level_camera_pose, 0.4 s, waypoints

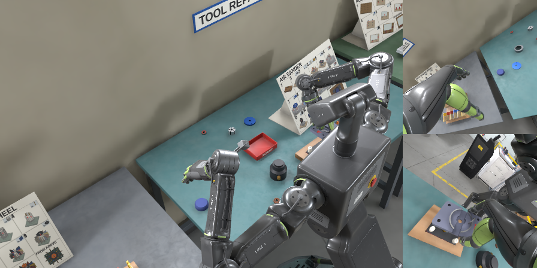R 393 1240 1271, 0 100 -1, 60 -1 -80, 70, tips 14 8 125, 23 93 128, 6 92 125, -10 42 56, -22 42 51. L -80 1018 824, 0 100 0, 72 0 -69, 96, tips 15 12 123, 21 -106 124, 4 -106 125, -13 -107 122, -28 -104 102. Base. Camera 2266, -7 69 72, 100 10 0
R598810568500600499560499420070t500500500i500500500m500500500r500500500l500500500 L480755456500600500572500431096t500500500i500500500m500500500r500500500l500500500 B500500500

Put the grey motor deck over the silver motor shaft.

R597816567500600499559499420055t501529496i500495501m500482498r500499501l501500500
